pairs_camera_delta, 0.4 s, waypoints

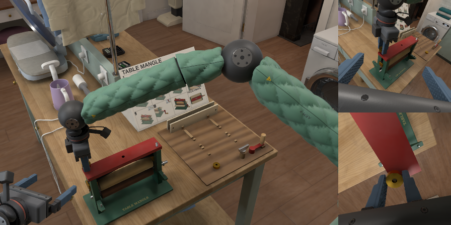R -276 171 1088, 2 79 62, 30 59 -75, 29. L -302 187 847, 31 -25 91, 94 19 -27, 110. Base. Camera 1032, -1 -79 -62

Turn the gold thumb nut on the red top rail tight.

R: position x=+0 y=+1 z=+0 rotation rx=+0.0 ry=-0.3 rz=-0.4 grip=+15 | L: position x=+0 y=+0 z=+0 rotation rx=+0.0 ry=+0.0 rz=+0.0 | base forward=+0 left=+0 turn_left=+0.0
